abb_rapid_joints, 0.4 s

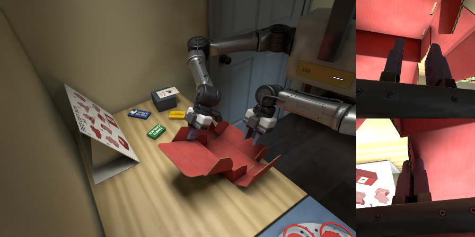R joints 89 44 -99 100 56 -66 71, 631 -231 116, 55 -4 -83, 9 100 1, 2. L joints 89 12 -97 105 66 -84 91, 491 -49 120, 37 -3 -93, 9 100 0, 32. Torso joints 396. Base. Camera 1030 242 694, -47 -63 -62, -75 65 -10
T_ROB_R: MoveAbsJ [88.6,44.2,-98.6,100.3,55.6,-66.4,71.0], vmax, fine, tool0;
T_ROB_R: g_MoveTo 2.3;
T_ROB_L: MoveAbsJ [89.4,12.1,-96.6,105.3,65.8,-83.6,90.6], vmax, fine, tool0;
T_ROB_L: g_MoveTo 32.0;
Set_torso [396.1];
Set_base [0.0,0.0,0.0];

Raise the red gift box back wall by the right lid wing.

T_ROB_R: MoveAbsJ [88.2,44.1,-99.3,100.4,55.3,-66.2,71.3], vmax, fine, tool0;
T_ROB_R: g_MoveTo 0.0;
T_ROB_L: MoveAbsJ [90.1,17.2,-104.8,124.9,45.0,-88.0,108.1], vmax, fine, tool0;
Set_torso [392.2];
